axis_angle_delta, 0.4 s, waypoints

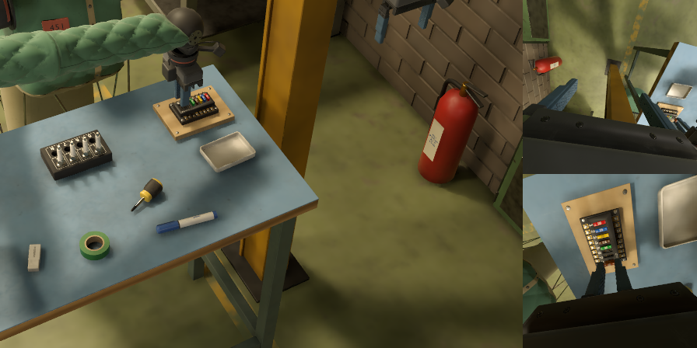R 499 132 72, 0 0 -100, 100 0 0, 18. L 713 563 289, 0 0 -100, 0 -100 0, 110. Camera 1807 -562 1501, -54 39 -75, 51 86 8

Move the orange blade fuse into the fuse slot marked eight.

right position: 0.0 -0.6 -0.7; rotation: -0.86 0.42 0.27 0.1; gripper: 0.0
left position: 0.0 0.0 0.0; rotation: 0.73 -0.69 0.03 0.1
